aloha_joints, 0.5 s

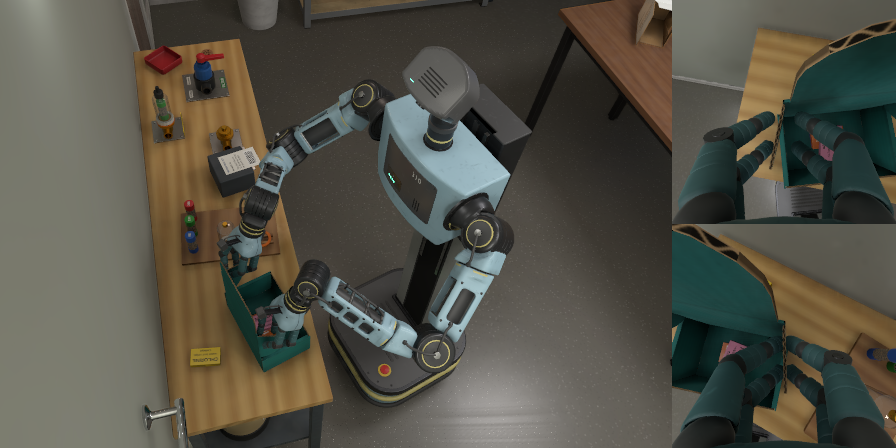R joints 47 24 -46 103 35 -95 127, 554 -87 169, 45 10 -89, 23 -97 0, 0, tips 19 -6 131, 19 7 131, -19 7 131, -19 -5 131. L joints 47 28 -47 106 35 -96 134, 553 117 171, 47 -5 -88, -10 -100 0, 19, tips 19 18 131, 19 -17 131, -19 -19 131, -19 16 131. Torso joints 720. Base. Camera 768 670 1470, -32 -48 -82, -86 50 5
[0.824, 0.486, -0.812, 1.847, 0.610, -1.675, 2.340, 0.17, 0.019, 0.018, 0.131, 0.019, -0.017, 0.131, -0.019, -0.019, 0.131, -0.019, 0.016, 0.131, 0.824, 0.412, -0.810, 1.802, 0.609, -1.657, 2.221, 0.00, 0.019, -0.006, 0.131, 0.019, 0.007, 0.131, -0.019, 0.007, 0.131, -0.019, -0.005, 0.131, 0.720, 0.000, 0.000, 0.000]

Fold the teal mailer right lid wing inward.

[0.814, 0.610, -0.729, 1.888, 0.834, -1.581, 1.989, 0.36, 0.019, 0.028, 0.131, 0.019, -0.029, 0.131, -0.019, -0.028, 0.131, -0.019, 0.028, 0.131, 0.819, 0.505, -0.752, 1.771, 0.829, -1.530, 1.818, 0.00, 0.019, 0.013, 0.119, 0.019, -0.022, 0.111, -0.019, -0.026, 0.110, -0.019, 0.024, 0.113, 0.720, 0.000, 0.000, 0.000]
